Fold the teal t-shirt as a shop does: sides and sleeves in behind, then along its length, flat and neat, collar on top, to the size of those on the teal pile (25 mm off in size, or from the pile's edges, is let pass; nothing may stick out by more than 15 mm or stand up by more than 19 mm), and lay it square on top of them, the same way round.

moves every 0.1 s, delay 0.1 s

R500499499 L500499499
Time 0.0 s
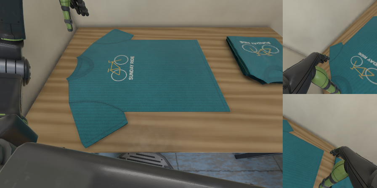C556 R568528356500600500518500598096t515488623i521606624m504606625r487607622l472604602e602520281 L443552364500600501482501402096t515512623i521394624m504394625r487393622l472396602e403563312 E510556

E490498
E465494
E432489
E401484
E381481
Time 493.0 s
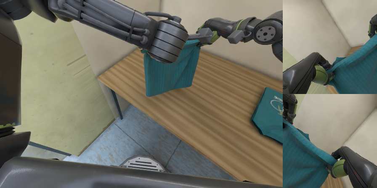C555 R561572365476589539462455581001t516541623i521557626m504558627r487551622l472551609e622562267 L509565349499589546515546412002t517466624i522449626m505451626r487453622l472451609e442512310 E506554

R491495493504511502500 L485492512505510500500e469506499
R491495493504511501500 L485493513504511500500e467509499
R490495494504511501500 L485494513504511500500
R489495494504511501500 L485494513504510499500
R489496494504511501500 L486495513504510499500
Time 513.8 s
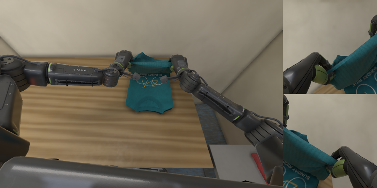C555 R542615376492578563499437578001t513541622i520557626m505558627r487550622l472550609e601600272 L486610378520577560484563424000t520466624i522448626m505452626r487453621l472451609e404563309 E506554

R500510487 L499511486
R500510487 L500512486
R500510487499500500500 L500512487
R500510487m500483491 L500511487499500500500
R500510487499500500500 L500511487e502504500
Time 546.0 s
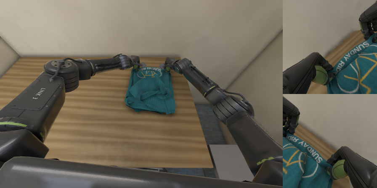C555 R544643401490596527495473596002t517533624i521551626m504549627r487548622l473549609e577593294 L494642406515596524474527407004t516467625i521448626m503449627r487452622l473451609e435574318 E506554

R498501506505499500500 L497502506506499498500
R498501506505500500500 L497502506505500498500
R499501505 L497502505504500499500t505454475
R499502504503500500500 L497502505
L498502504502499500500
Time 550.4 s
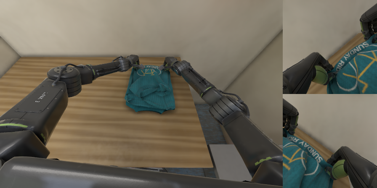C555 R543643405489593534494465593002t517533624i521552626m504549627r487548622l473549609e574594295 L493642410518593532476536410004t517467625i522447626m503449628r487452622l473451609e435578317 E506554

R500498503 L499499503
R499497504 L500497504
R499497504 L500497504
R500497504 L501498504501500499500
R500498504 L501498503
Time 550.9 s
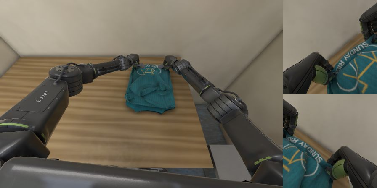C555 R543642407489593535495465593002t517533624i521552626m504549627r487548622l473549609e572592296 L493642412518593532476536410004t517467625i522447626m503449628r487452622l473451609e437577316 E506554

R500498504500500501500 L500498502
R500498503 L500498502
R500498502 L501499502
hold
R500499499501500500500
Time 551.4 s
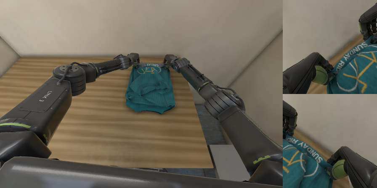C555 R543642409489593535495465593002t517533624i521552626m504549627r487548622l473549609e569590298 L493642413518593532476536410004t517467625i522447626m503449628r487452622l473451609e440577317 E506554

R500499498
hold
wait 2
R500498497
L499499497
R500499497
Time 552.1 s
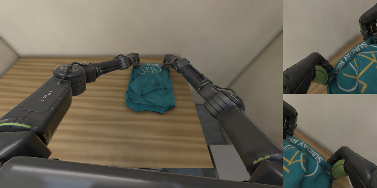C555 R543642409489593535495464593002t517533624i521552626m504549627r487548622l473549609e570590297 L493642413518593532476536410004t517467625i522447626m503449628r487452622l473451609e439577317 E506554

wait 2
L500499498
Rt503539481i497476488m501489493r500502500l499503501 Lt504459479i496525488m502513492r500498500l499498501
Rt501518493i499497498m500505498r499514501l497510502 Lt501480492i498505497m500496498r499488501l497489502
Rt499492500i500519501m500523501r499524501l499526501 Lt499507499i499482501m501483499r500479501l498478502
Rt498481501i500524499m501522500r500525500l501527499 Lt498518500i499482499m502474500r500478500l500477500
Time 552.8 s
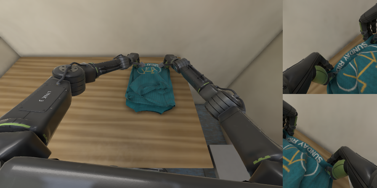C555 R543642409489593535495464593003t517534624i521553626m503552626r487552623l471553610e570591297 L493642413518593532476536410005t517466624i522445627m501447627r487448622l471447610e439577317 E506554

Rt498477501i500523498m501516498r501513499 Lt498523501i500479498m502480498r501487499
Rt498481500i500512498m501510498r501508498 Lt499520500i500487498r501490499l502492499
Rt499485499i500503499m500505499 Lt499516499i500494499m501498498l501494499
Rt499488500i500499500l500501500 Lt499513500i500499500
Rt499490500r500501500 Li500501500m500501500
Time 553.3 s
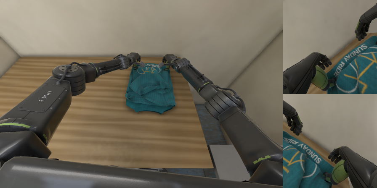C555 R543642409488593535495464593048t515515623i521579625m504578625r488578621l472580609e570590297 L493641413518593533476536410048t515484623i521421625m504422625r487423622l472421610e439577317 E506554

Lt500509501
hold
Rt499494501
Lt500507500
Lt499507501
Rt499495501
hold
Lt500507500
Lt500507500
R500501497t500495500
R500500497 L500501497
R500499497 L500499497t499506501e503497501
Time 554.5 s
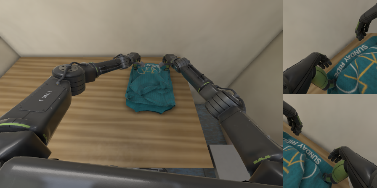C555 R543641409488593535495464593048t515515625i521578625m504578625r488578621l472580609e570590297 L493641413518593533476536410048t515485624i521422625m504422625r488422622l472420609e439577317 E506554

R500498497t500496500 L499498497
R500497497 L500497497
R499495497 L500497497t500504500
R499493497t499498500 L500495497
R500492498 L499493497
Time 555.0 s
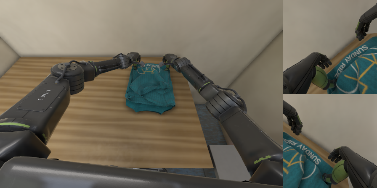C555 R543641409488593535495464593050t515513624i521578625m504578625r488578621l472580609e571590297 L493640413518593532476536410051t515487625i521422625m504422625r488422622l472420609e438575317 E506554

R500491498t500501500 L500491498t500501499
R499489498t500503500 L500489498t500499499
R500487498 L500487498t500496500
R500485498t500503500 L499486498t500496500
R500485497499500499500 L500486497499500501500t500496500
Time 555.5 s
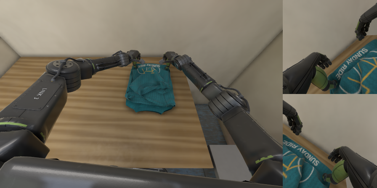C555 R543636409489593535495464593048t515514625i521578625m504578625r488578621l472580609e573590297 L493635413518593533476536410051t515488624i521422625m504422625r488422622l472420609e436573318 E506554

R501486497498500499500 L498487497498500502500t500498500
R502485496496500498500 L497486495496500503500
R503482493493499497500e505484506 L496483493494500504500e502475504
R502481489492499497500 L495483490493500504500
R503484486493499498500 L494485487493500503500
